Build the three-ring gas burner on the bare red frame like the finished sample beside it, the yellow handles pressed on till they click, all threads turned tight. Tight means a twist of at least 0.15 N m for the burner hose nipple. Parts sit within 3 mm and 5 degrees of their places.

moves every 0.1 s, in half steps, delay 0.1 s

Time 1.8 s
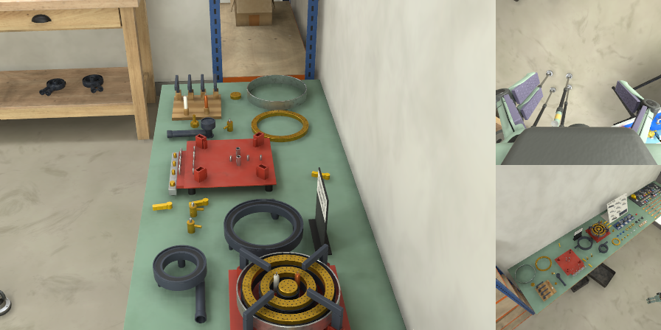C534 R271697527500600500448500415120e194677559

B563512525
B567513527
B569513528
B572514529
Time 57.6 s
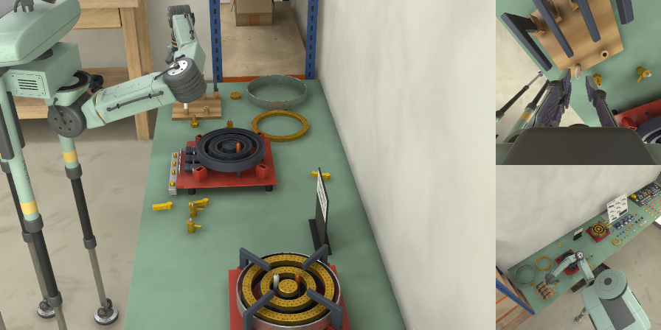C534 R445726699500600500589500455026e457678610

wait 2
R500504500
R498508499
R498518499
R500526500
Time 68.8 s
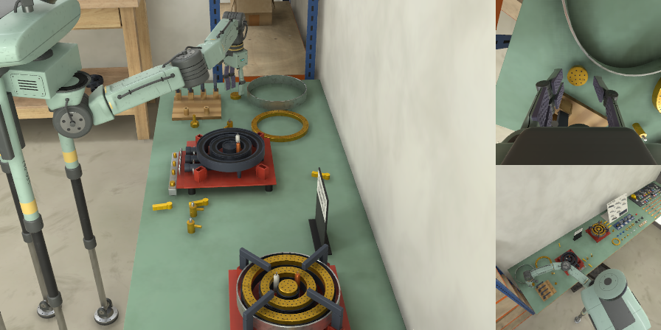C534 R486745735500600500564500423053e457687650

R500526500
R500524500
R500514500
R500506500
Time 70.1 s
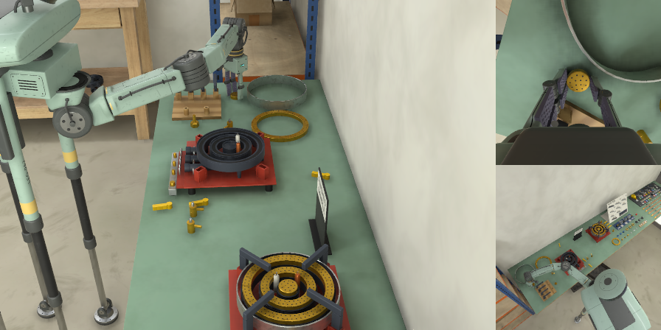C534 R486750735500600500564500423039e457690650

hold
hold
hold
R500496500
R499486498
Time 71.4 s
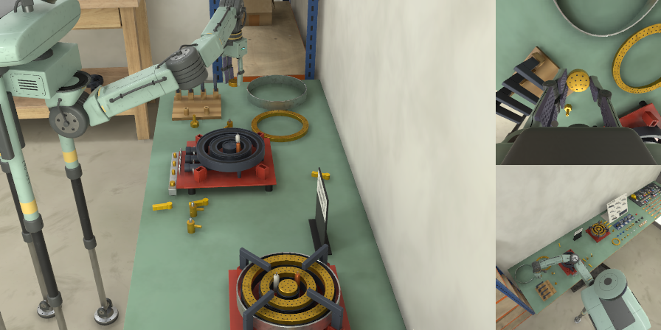C534 R486723707501600501580500440038e457676625

R499472362498470501500e479492379
R499490362499470502500e475504380
R500500366499470502500e469514385
R500500365499468502500e464518389
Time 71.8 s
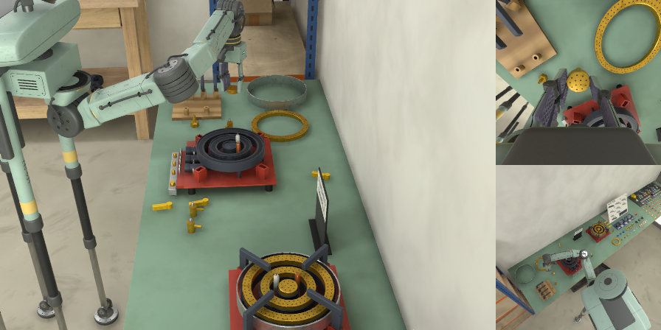C534 R486717679501600501591500458038e453673600

R500500366498468501500e458520396
R498500364498470501500e453524399
R498500366499470502500e448526406
R500500365499470502500e445528411
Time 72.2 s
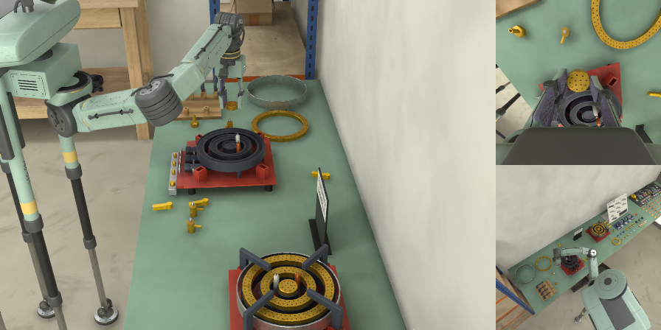C534 R486717651501600500598500479038e444677577

R500502366498470501500e441526418
R500502373498472499500e428502427
R499500398500478500500e437492446
R500502423499482502500e456500464
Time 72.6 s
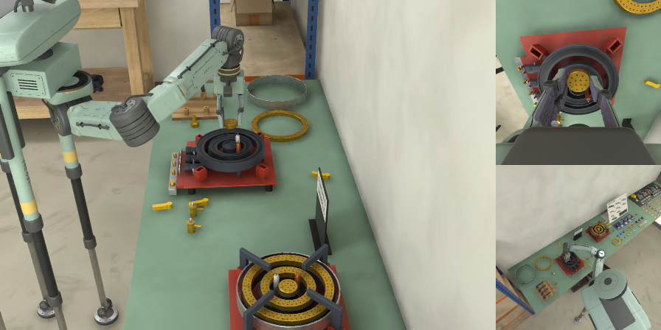C534 R486717625501600500600499499038e431681560

R500516456
R501530482498496499500
R499532496
R500524500
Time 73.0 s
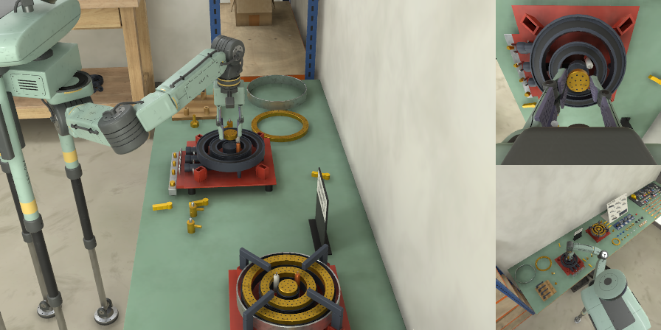C534 R486721617500600500600500506038e425682554

R500514500
hold
hold
hold
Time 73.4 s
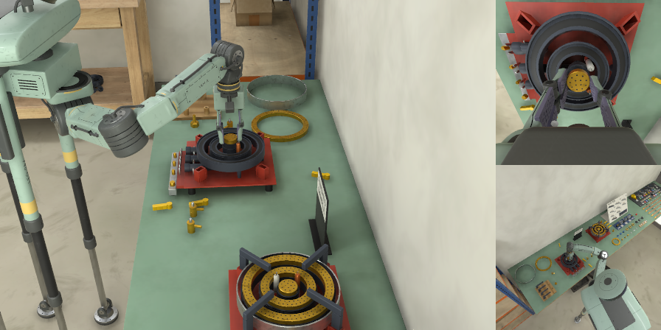C534 R486724617500600500600500506038e425684553

hold
R500500500
R500502500
R499506498499500502500
R499510498
R500512500
R499510502
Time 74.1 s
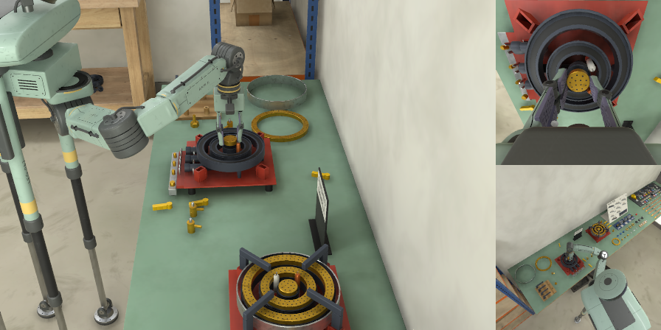C534 R486725616499600500600501506038e425685553

R500510500
R500510500
R500510500
R500508500
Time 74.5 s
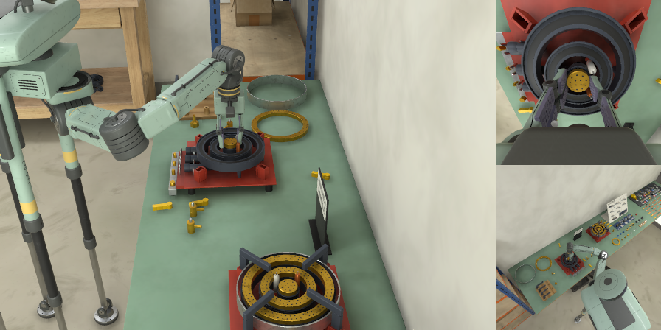C534 R486728616499600500600501506038e426686553

R500506500
hold
R500500500
hold
hold
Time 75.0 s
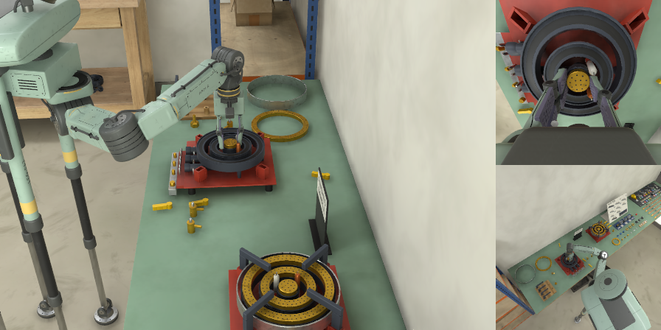C534 R486728616500600500600500506038e426687553

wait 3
R500500500500500500510
R500500500500500500507
hold
hold
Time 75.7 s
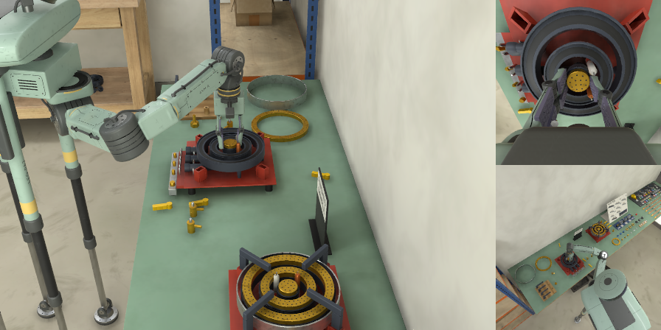C534 R486728616500600500600500506043e426687553

hold
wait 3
R500488500
R500474500e493472504
R500460500e487448509
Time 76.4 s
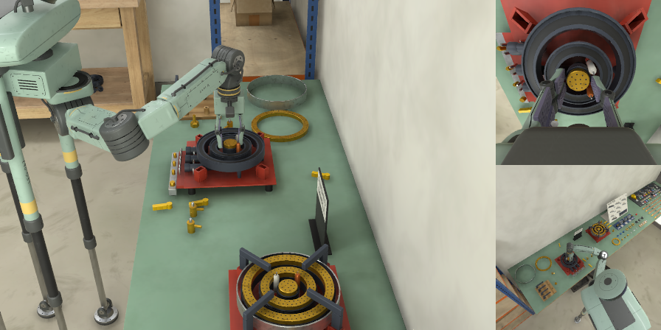C534 R486727616500600500600501506046e426687553

R501454504500504500475e490448514
R506466523500514500500
R512486545500528500500
R519498577500548500500e540472547
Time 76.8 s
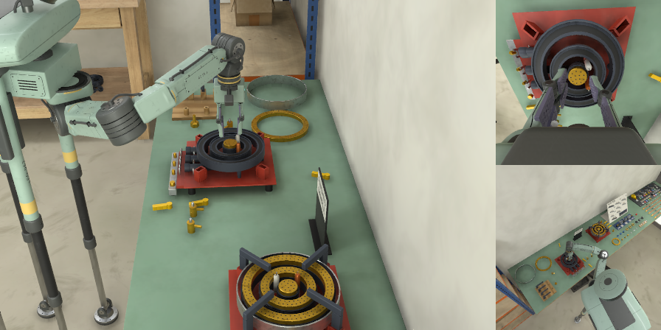C534 R487719619499600500600501499035e425678556

R524500603500568500500e550462565
R529500623501580498500e570482581
R531500628501582498500e572494588
R531502630502584499500e576510595
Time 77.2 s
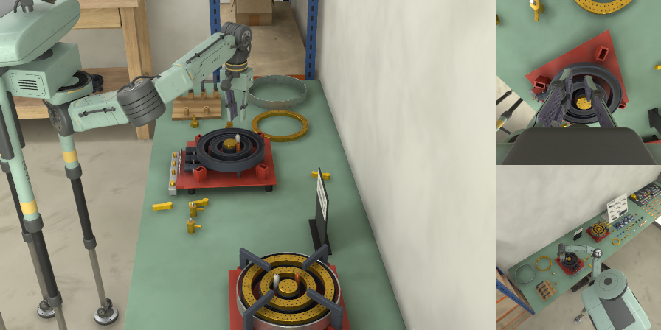C534 R492719641500600500588500452021e435672568

R531500628501584498500e566504601
R529500629500584500500e556496608
R530500632501586498500e550500615
R531504630501586498500e545514615
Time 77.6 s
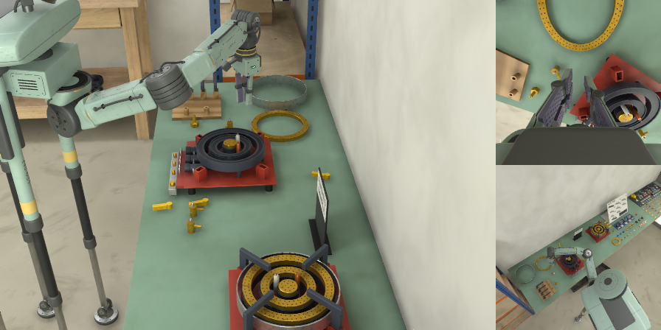C534 R498719668499600500546500411021e449673590

R533514630501586498500e537516621
R531532628501584498500e527514622
R531548628501584498500e518522624
R529562621501580498500e511532620
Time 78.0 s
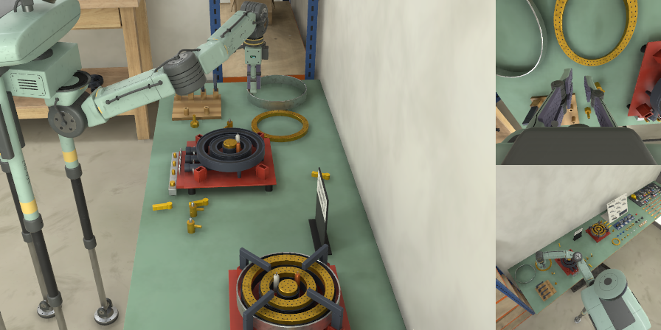C534 R504723694499600499487499401021e457675615

R527570608501572498500e507540612
R521566577501550496500e502536578
R514558546501530496500
R507538519502514499500
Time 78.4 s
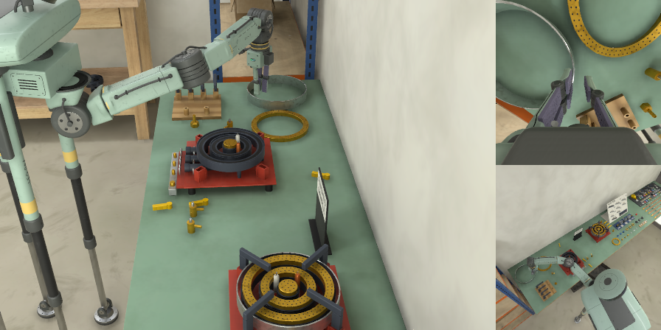C534 R508736714500600499446499416021e458682639

R503520505
R502508501
hold
R501502498
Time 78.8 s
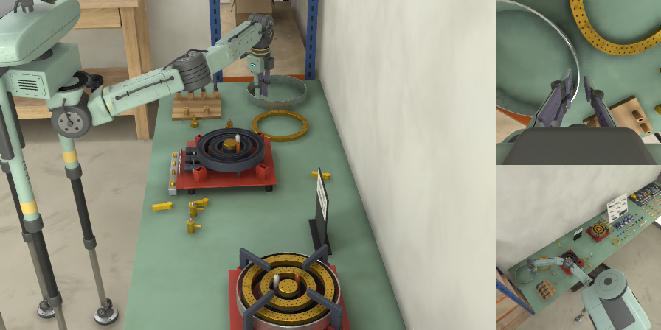C534 R509741716500600500443500418021e459685641

hold
hold
hold
R500504500498502499500
R500510500
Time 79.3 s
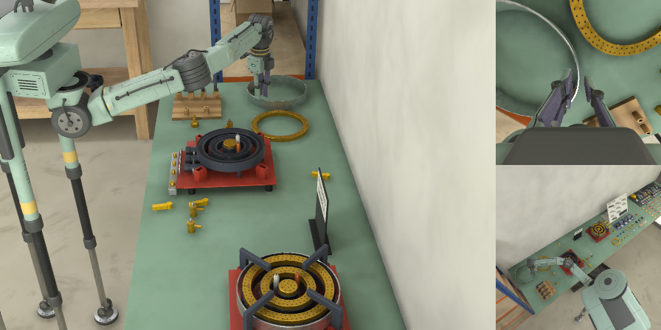C534 R509741716500600500443500418021e459685640

R500522500
R500528500
R501524498
R501516498
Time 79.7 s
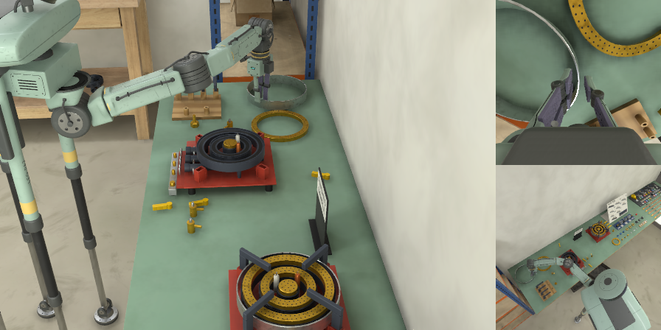C534 R509744716500600500442500418021e459687640

hold
hold
R499500502500500500480
hold
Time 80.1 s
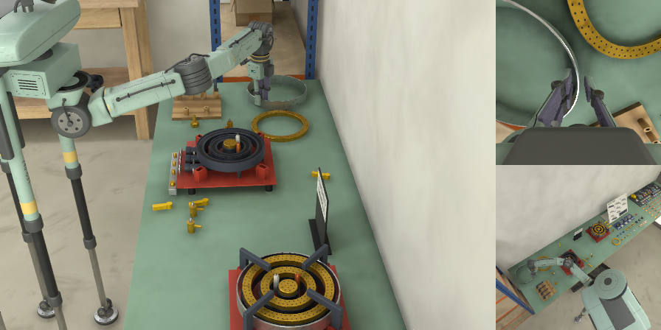C534 R509747715500600499442500418021e460688640

hold
hold
hold
hold
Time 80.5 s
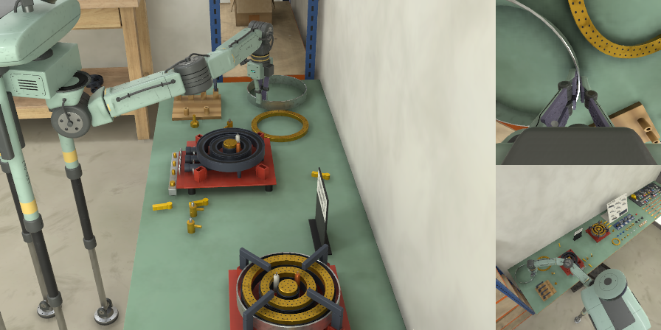C534 R509747716500600500442500418004e460688640

hold
hold
hold
hold
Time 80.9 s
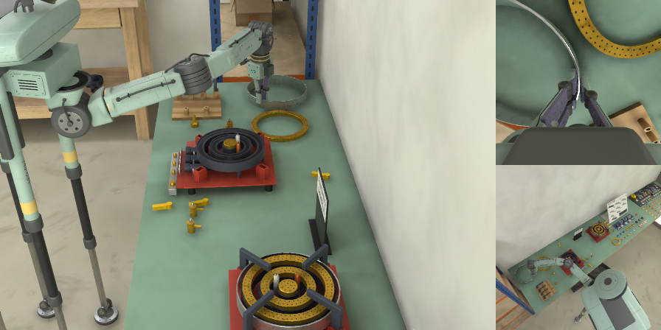C534 R509747716500600500443500418004e460688640

R501496498
R501492498
R500476500
R498460499
R500440494502494499500e493468496
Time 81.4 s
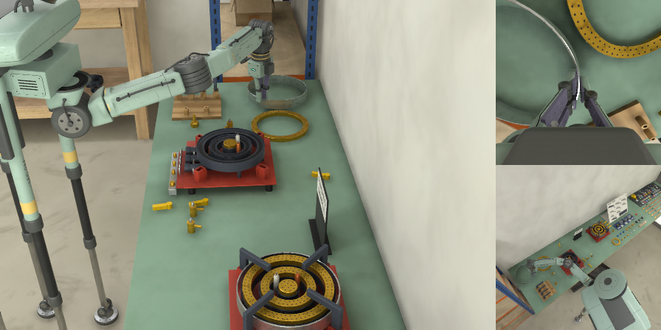C534 R509744715499600499442499418004e459688640

R502428480502486499500e492460483
R502420457502474499500e494458463
R502420436502460499500e497462441
R504422416502446499500e495462424
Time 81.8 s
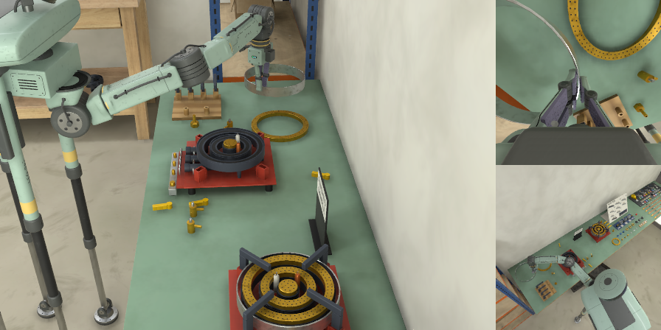C534 R509730709500600499455499411004e458681638

R503426405502438499500e494464419
R503436397501434498500e492472414
R503450397500434500500e489480418
R504468395500432500500e488490413
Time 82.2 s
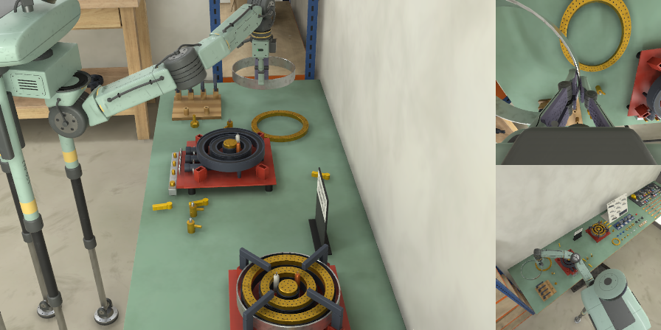C534 R510716690501600500498500400004e457674621

R503484399502434501500e489500416
R503494397502434501500e486508413
R503498397502434501500e483510416
R503498399502434501500e481512422
